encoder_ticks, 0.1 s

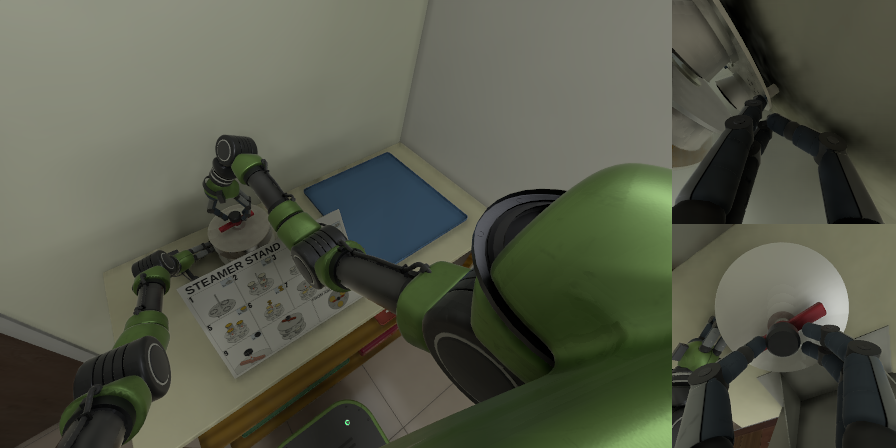R joints -6 45 62 34 -87 121, 732 -91 176, -1 -2 -100, -36 -93 2, 38, tips 0 -28 144, 12 28 146, -12 27 146. L joints -7 41 30 12 -40 -85, 782 21 22, 41 -77 -49, 31 62 -72, 0, tips 0 -9 135, 12 -28 158, -12 -12 156. Torso joints 679. Base. Head -33 51. Camera 98 -41 838, 52 -34 -78, -54 -84 0
1977,2557,2752,2433,1059,3430,38,0,-28,144,12,28,146,-12,27,146,1969,2520,2393,2182,1598,1083,0,0,-9,135,12,-28,158,-12,-12,156,679,0,0,2048,1672,2633

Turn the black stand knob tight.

1986,2673,2531,2505,884,3034,38,0,-28,144,12,28,146,-12,26,146,1967,2522,2381,2170,1605,1087,0,0,-11,134,12,-10,155,-12,-10,155,678,0,0,2048,1671,2633
